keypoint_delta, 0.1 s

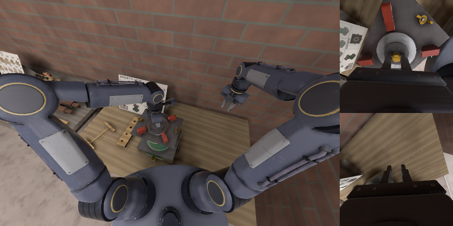R 315 485 403, 1 100 0, 66 -1 -75, 26. L -66 530 328, 0 100 0, 19 0 -98, 23. Base. Camera 1592, 0 80 60, 100 0 0

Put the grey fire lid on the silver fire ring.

R500500500 L500503500496501521505501478 B500500500
